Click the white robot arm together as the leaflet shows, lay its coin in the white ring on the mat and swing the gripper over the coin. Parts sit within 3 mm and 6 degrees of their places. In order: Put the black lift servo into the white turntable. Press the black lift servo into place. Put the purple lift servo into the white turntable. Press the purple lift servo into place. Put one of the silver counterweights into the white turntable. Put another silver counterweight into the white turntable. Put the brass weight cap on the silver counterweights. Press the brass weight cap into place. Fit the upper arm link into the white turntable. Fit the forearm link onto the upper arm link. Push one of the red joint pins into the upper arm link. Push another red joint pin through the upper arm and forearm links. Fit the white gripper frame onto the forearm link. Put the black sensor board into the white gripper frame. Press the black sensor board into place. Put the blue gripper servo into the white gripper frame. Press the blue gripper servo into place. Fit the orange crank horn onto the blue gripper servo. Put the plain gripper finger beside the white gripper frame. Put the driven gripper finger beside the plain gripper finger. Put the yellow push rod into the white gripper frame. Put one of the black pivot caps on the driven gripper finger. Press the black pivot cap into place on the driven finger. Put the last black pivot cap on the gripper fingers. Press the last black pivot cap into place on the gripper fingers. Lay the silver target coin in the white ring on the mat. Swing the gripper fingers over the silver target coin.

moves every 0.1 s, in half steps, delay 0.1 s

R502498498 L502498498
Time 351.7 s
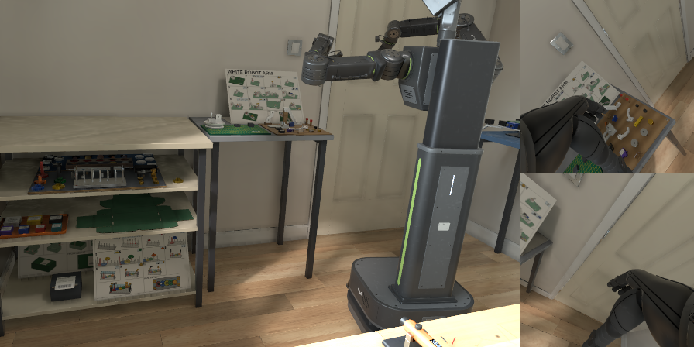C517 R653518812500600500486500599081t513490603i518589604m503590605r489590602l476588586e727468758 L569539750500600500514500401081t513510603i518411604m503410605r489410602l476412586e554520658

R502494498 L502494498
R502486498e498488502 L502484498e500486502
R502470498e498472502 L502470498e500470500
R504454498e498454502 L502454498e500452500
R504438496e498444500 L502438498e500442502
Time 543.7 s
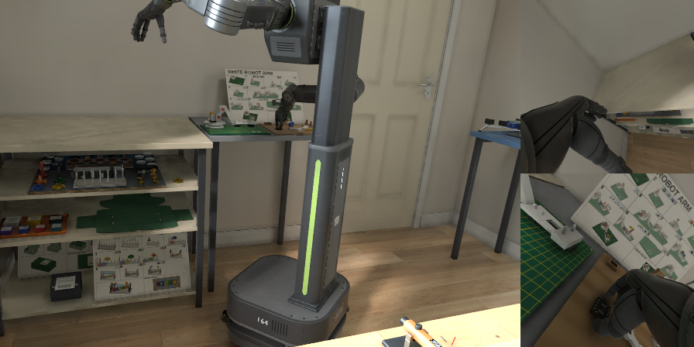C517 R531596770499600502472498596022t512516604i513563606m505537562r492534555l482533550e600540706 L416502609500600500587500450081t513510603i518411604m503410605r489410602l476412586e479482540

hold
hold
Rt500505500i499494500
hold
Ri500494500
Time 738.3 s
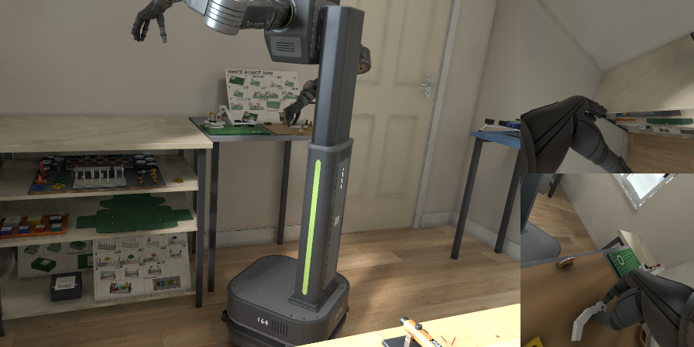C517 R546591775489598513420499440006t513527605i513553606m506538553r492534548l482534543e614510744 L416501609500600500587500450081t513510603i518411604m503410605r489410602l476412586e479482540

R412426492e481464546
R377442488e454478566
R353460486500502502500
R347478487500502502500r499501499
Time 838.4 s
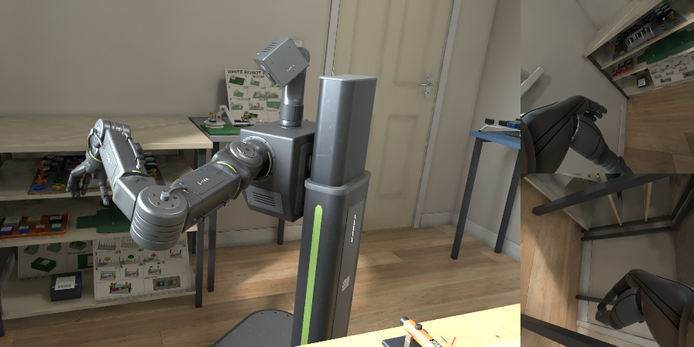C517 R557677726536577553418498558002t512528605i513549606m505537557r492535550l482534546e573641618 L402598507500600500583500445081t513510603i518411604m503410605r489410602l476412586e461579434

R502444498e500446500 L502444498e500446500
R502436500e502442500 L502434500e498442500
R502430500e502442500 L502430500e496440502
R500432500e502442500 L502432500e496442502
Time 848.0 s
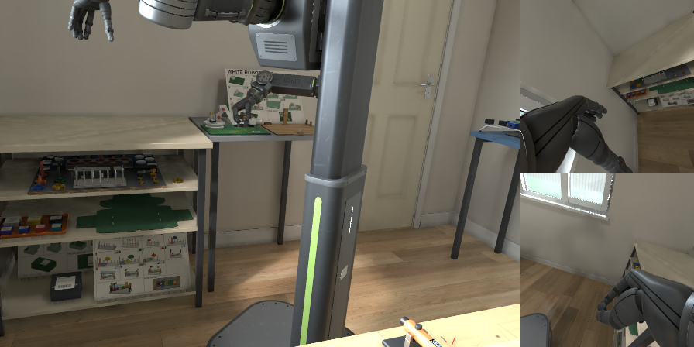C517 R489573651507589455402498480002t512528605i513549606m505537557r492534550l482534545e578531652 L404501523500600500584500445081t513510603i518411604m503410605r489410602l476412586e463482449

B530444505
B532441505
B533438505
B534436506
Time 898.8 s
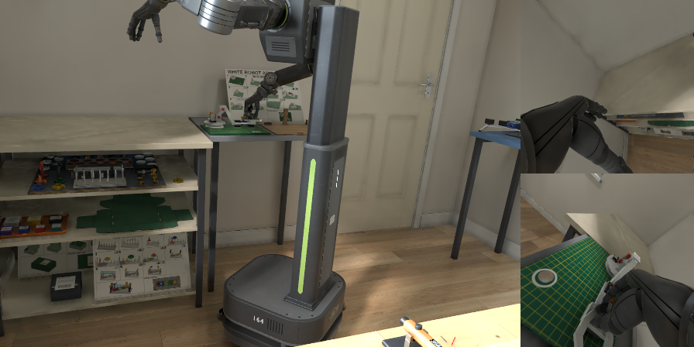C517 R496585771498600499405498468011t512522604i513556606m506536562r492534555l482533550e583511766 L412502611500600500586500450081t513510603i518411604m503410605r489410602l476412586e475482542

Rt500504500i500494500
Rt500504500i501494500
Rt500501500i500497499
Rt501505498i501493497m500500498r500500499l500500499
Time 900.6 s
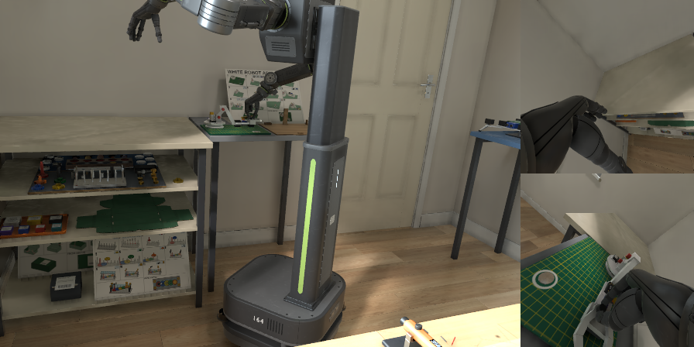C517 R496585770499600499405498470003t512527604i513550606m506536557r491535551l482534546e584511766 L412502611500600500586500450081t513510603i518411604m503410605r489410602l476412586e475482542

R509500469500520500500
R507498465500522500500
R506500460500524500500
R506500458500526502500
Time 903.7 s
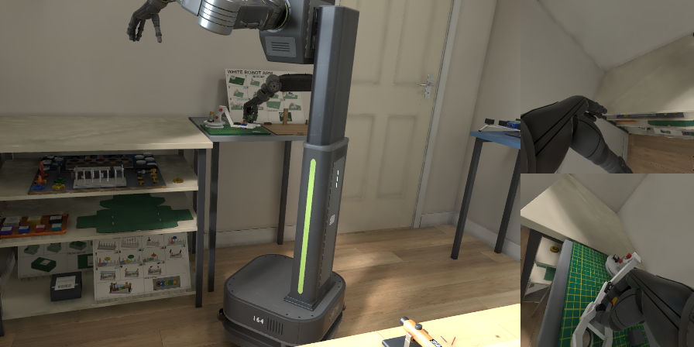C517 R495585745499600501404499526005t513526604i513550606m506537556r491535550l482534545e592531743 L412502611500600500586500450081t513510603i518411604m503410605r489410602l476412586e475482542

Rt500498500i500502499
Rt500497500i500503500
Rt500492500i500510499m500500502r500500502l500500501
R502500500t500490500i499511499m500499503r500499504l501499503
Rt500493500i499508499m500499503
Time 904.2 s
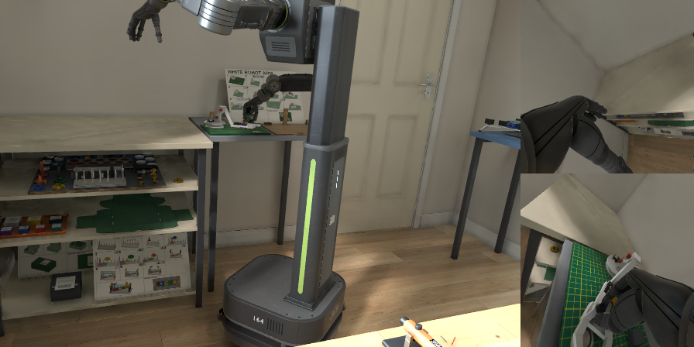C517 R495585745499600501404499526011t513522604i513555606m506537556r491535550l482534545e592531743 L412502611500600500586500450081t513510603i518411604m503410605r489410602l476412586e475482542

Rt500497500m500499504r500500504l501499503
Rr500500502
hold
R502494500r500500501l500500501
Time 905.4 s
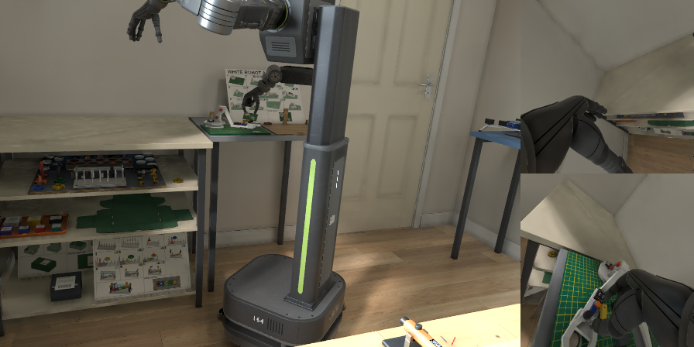C517 R495573745499600501404498526021t513516604i513563605m505536562r491534556l482533550e593528746 L412502611500600500586500450081t513510603i518411604m503410605r489410602l476412586e475482542

R502460500
R502472500
hold
R502492500
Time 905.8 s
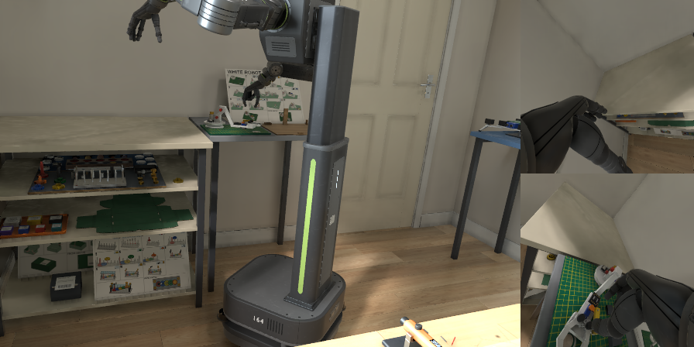C517 R495567745499600501404499526021t513516604i513563605m505536562r491534556l482533550e593526749 L412502611500600500586500450081t513510603i518411604m503410605r489410602l476412586e475482542

hold
hold
hold
hold
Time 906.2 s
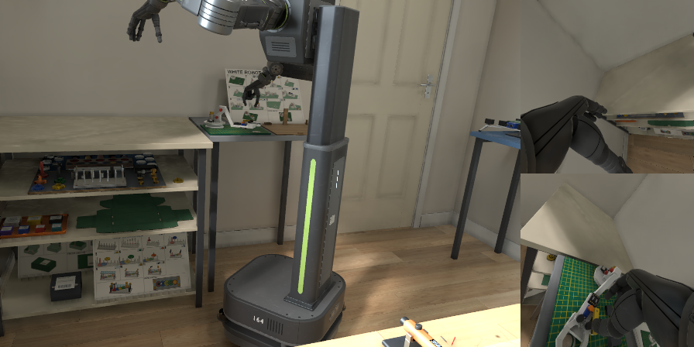C517 R495567745499600501404499526021t513516604i513563605m505536562r491534556l482533550e593525749 L412502611500600500586500450081t513510603i518411604m503410605r489410602l476412586e475482542

hold
hold
hold
hold
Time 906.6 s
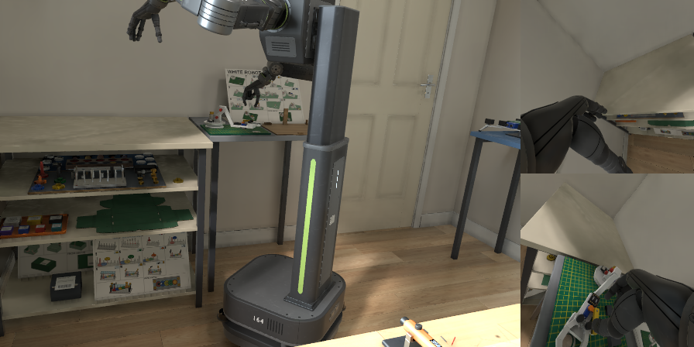C517 R495567745499600501404499526021t513516604i513563605m505536562r491534556l482533550e593525749 L412502611500600500586500450081t513510603i518411604m503410605r489410602l476412586e475482542

done
